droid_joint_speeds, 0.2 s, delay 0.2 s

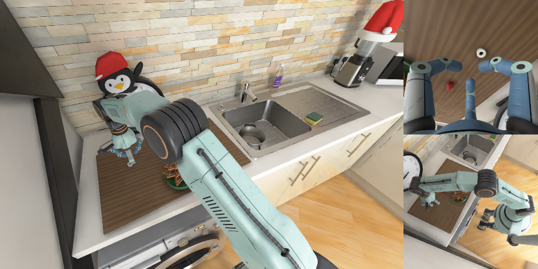R joints -19 45 59 -2 69 20, 593 209 985, -1 0 -100, 100 0 -1, 32, tips 0 -24 133, 21 12 133, -20 11 132. Torso joints 282. Base. Camera 45 169 1539, 64 -36 -68, -49 -87 0

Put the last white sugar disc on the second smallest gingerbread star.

[-0.02, 0.10, -0.12, -0.01, 0.00, -0.05, 0.77, 0.000, 0.000, 0.000, 0.000, 0.000, 0.000, 0.000, 0.000, 0.000, 0.000, 0.000, 0.000, 0.00]
